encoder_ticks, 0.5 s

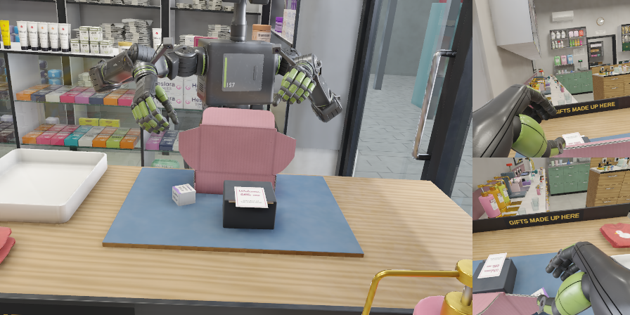R joints 67 67 -48 96 64 -61 77, 601 -369 1070, 41 52 -75, 79 -61 1, 36, tips 15 21 124, 21 72 125, 4 72 125, -12 73 122, -27 75 109. L joints 66 7 -42 83 30 -50 51, 648 -93 1138, 38 -66 -64, -83 7 -56, 37, tips 15 -21 124, 21 -73 126, 5 -73 125, -12 -73 122, -27 -75 109. Torso joints 387. Base. Camera 1586 -535 1357, -88 31 -35, 31 95 6
2813,2816,1499,3137,2779,1358,2928,36,15,21,124,21,72,125,4,72,125,-12,73,122,-27,75,109,2802,2122,1573,2998,2389,1477,2631,37,15,-21,124,21,-73,126,5,-73,125,-12,-73,122,-27,-75,109,387,0,0,2048

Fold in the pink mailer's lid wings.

2812,2816,1499,3138,2779,1359,2928,36,15,21,124,21,72,125,4,72,125,-12,73,122,-27,75,109,2880,2114,1614,2806,2562,1362,2609,37,15,-21,124,21,-73,125,5,-73,125,-12,-74,122,-27,-75,109,387,0,0,2048
